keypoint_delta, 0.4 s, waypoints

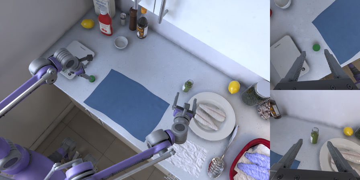R 285 982 349, 32 47 82, 93 0 -36, 80. L -227 1003 494, 19 96 20, 43 10 -89, 60. Camera 1108, 3 93 37, 100 -3 0

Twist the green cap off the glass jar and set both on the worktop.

R500500500501501501501501501 L488479488515496516514491515
